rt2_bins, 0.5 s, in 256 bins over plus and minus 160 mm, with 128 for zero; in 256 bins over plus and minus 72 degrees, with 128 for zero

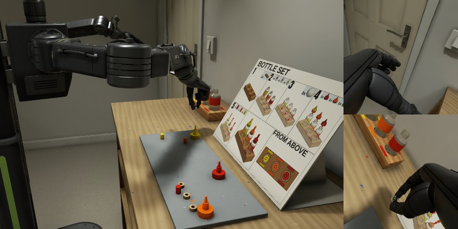R 508 -263 103, 0 -1 -100, 97 25 0, 2, tips 13 28 105, 14 49 105, 6 36 57, -8 35 51, -18 34 46. L 523 331 254, 55 -57 -61, -72 -70 0, 81, tips 13 10 103, 18 -89 104, 3 -90 105, -11 -90 102, -24 -88 86. Base. Camera 3 -1088 406, 42 85 -33, 89 -45 0

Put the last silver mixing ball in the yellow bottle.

0 182 201 147 128 128 128 255 128 130 127 128 127 128 128 128 127 128 128 127 128 128 128 128 128 128 128 128 128 0 128 128 128 128 128 128 128 128 128 128 128 128 128 128 128 128 128 128
